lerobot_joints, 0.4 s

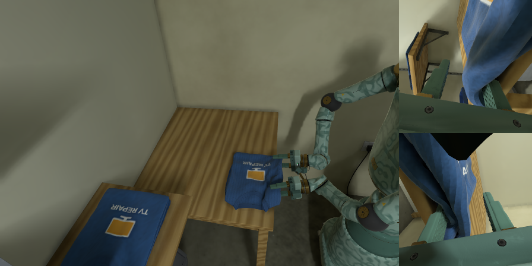R joints 59 16 -125 78 1 -98 74, 522 -114 49, 98 -1 -18, 18 -1 98, 52. L joints 36 9 -84 66 -24 -91 48, 528 78 51, 97 20 -16, -16 0 -99, 47. Torso joints 409. Base. Camera 571 818 1042, 27 -72 -64, -96 -25 -12
{"right_j1.pos": 59.0, "right_j2.pos": 16.1, "right_j3.pos": -124.9, "right_j4.pos": 77.9, "right_j5.pos": 0.6, "right_j6.pos": -98.0, "right_j7.pos": 74.1, "right_grip.pos": 47, "left_j1.pos": 35.6, "left_j2.pos": 8.8, "left_j3.pos": -84.3, "left_j4.pos": 66.0, "left_j5.pos": -23.5, "left_j6.pos": -90.5, "left_j7.pos": 47.8, "left_grip.pos": 43, "t1.pos": 409.2, "forward.pos": 0.0, "left.pos": 0.0, "turn_left.pos": 0.0}

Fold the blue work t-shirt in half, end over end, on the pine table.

{"right_j1.pos": 59.4, "right_j2.pos": 15.5, "right_j3.pos": -125.1, "right_j4.pos": 76.3, "right_j5.pos": 0.5, "right_j6.pos": -96.3, "right_j7.pos": 74.0, "right_grip.pos": 47, "left_j1.pos": 36.5, "left_j2.pos": 8.1, "left_j3.pos": -84.3, "left_j4.pos": 64.0, "left_j5.pos": -23.6, "left_j6.pos": -89.1, "left_j7.pos": 47.9, "left_grip.pos": 43, "t1.pos": 409.2, "forward.pos": -0.1, "left.pos": 0.1, "turn_left.pos": 0.0}
